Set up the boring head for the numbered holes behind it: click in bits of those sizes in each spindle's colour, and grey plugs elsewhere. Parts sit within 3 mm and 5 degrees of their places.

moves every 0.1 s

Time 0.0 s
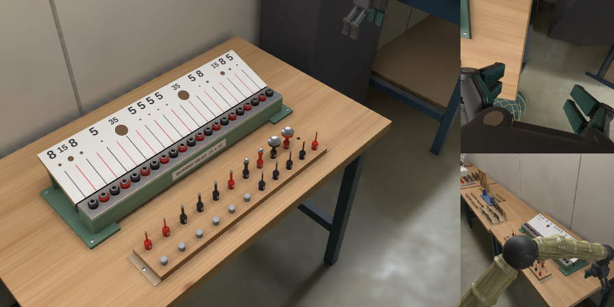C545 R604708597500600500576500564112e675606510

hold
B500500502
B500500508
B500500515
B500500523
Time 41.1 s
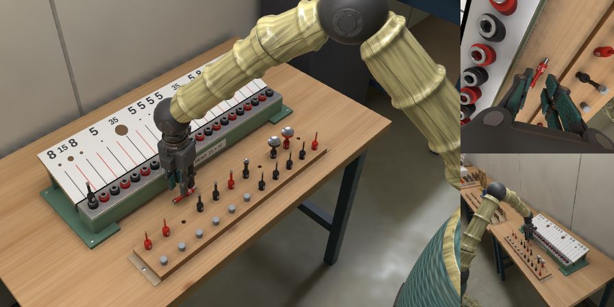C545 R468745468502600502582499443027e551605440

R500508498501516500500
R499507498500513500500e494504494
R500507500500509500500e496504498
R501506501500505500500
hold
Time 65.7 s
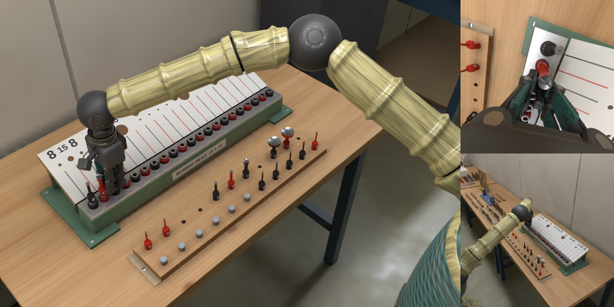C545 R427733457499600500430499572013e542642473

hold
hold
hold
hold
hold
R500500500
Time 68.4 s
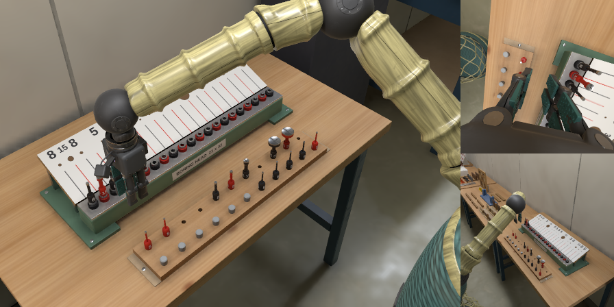C545 R446716433500600500430499572030e554620469

R528527464e502493495
R526531466e498497494
R524536469e494500493
R520540474e491504493
R514540482e488509494
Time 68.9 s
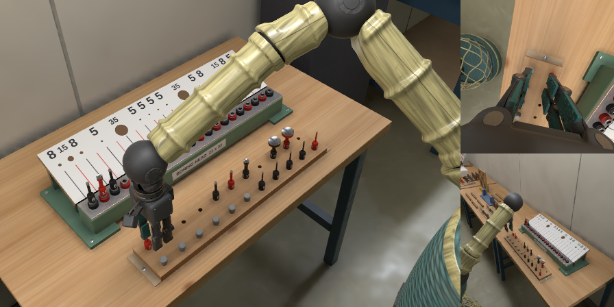C545 R459734416500600500430500572030e553618466

R507537490e487513497
R502528497
R501519500
R500510500
hold
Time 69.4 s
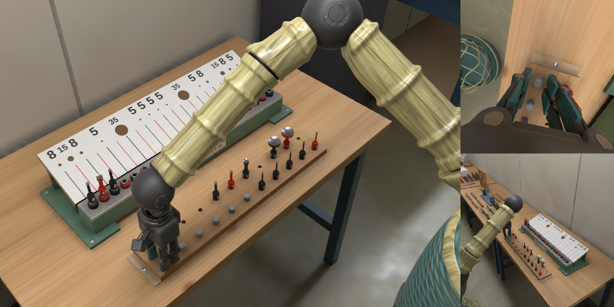C545 R461748414500600500430500572030e548623464

R500500500
hold
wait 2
R500503500
R500505500
R500506500
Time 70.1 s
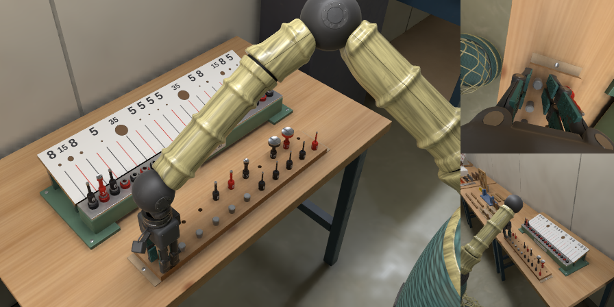C545 R461749414500600500430500572030e548624464

R500504500
hold
hold
R500500500500500500470
hold
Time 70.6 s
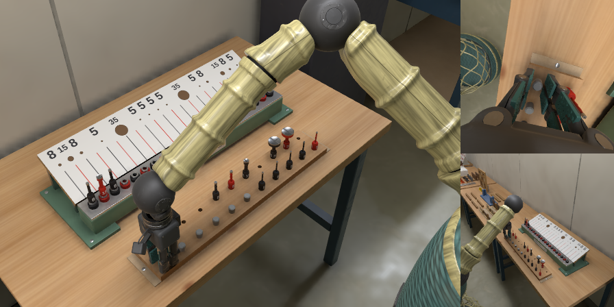C545 R461750414500600500430500572015e547624464

hold
hold
R500498500
R500492500
R500484500
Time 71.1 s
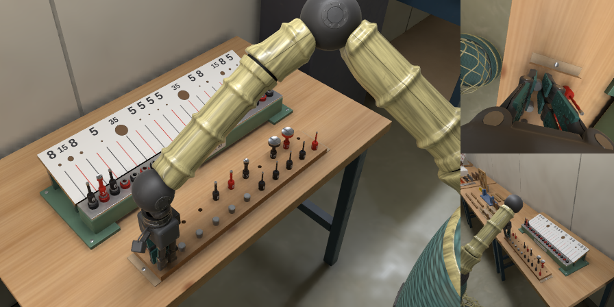C545 R461748414500600500430500572013e548623464

R500470501e511489503
R498459503e515486505
R494455511e516487507
R489456521e515490509
R485460528e513495510
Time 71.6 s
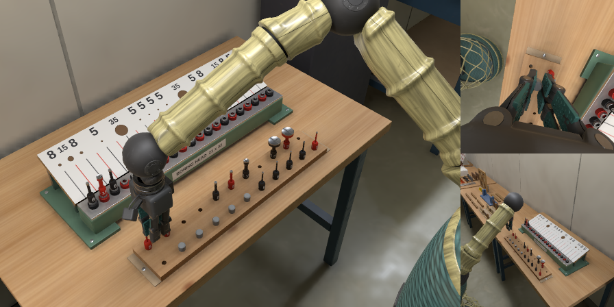C545 R458726420500600500430500572013e555617467

R483464532e510498510
R482467535e507501510
R480470537e504503508
R479474540e501506507
R478478541e498509507
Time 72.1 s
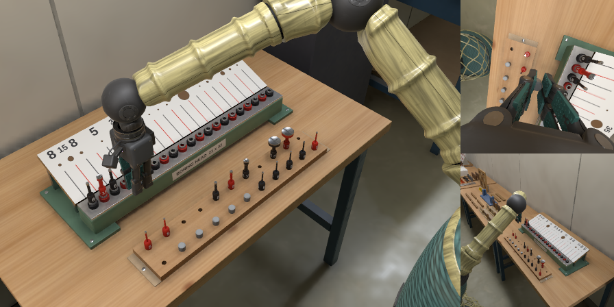C545 R447710441500600499430501572013e559618472

R477483542e494512506
R476490542e491515505
R476501540e488518504
R478514535e486521503
R484529524e486522504
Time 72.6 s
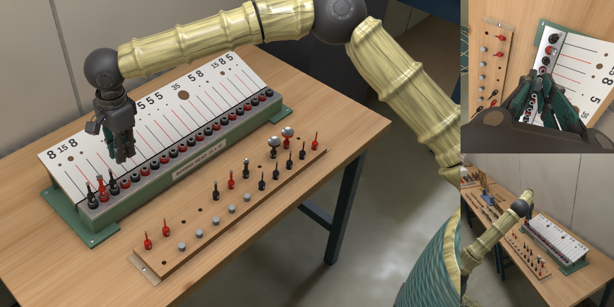C545 R435710461501600499430501572013e553627475

R490539512e488521504
R495539503e491517503
R497533499e493514502
R499522498e496509502
R500514499e498505501
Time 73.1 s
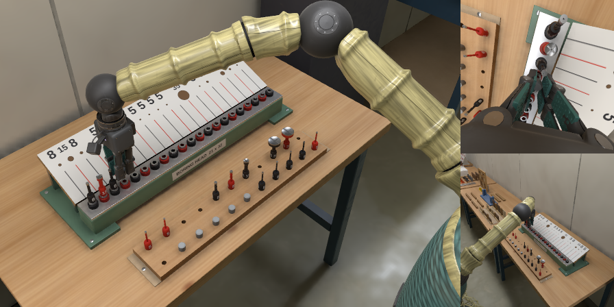C545 R432727463500600500430500572013e548636477

Re499502501
hold
R500500500
hold
hold
hold
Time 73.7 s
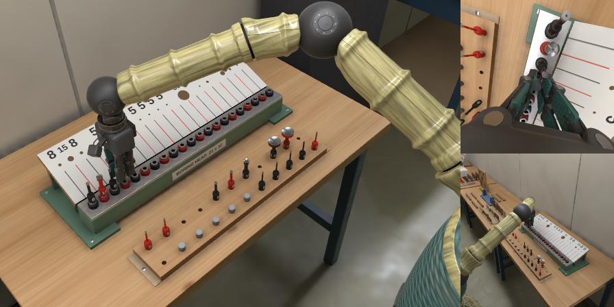C545 R433728463500600500430500572013e548637477

R500500499
R500501499
R500503499
R500505500
R500505500
R500505500
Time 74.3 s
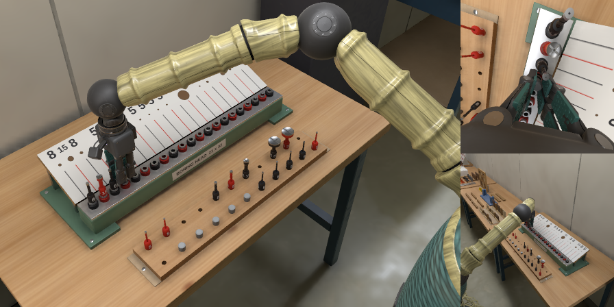C545 R433730463500600500430500572013e548638477

R500505499
R500506499
R500506500
R500505500
R500506500
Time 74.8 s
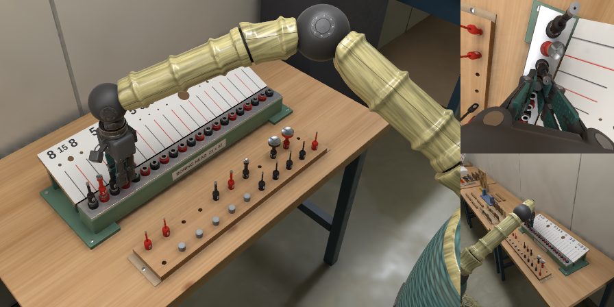C545 R433732463500600500430500572013e547638477

R500508500
R500511500
R500512500
R500515500
R500517500
